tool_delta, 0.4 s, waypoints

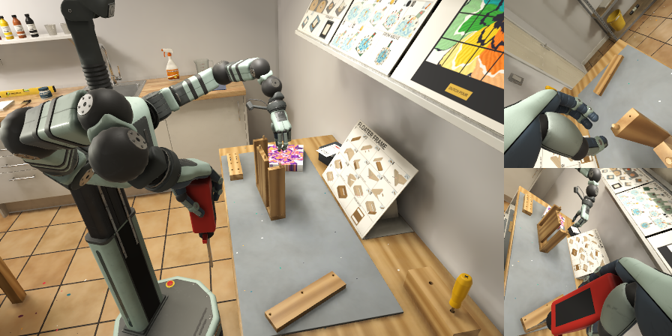R -121 343 453, 7 99 13, 58 -15 80, 25, tips -16 18 97, 18 51 103, 7 61 105, -11 61 102. L 61 504 951, -1 100 1, -30 -1 96, 20, tips 12 -23 105, 20 -56 105, 5 -56 105, -8 -34 55. Base. Camera 816, -3 53 85, 100 7 0

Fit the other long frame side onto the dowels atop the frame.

R500498499500500500485t526546481i499478489m498485495r503493499 L501499500502500500501t500500500i500500500m500500500r500500499 B506485360
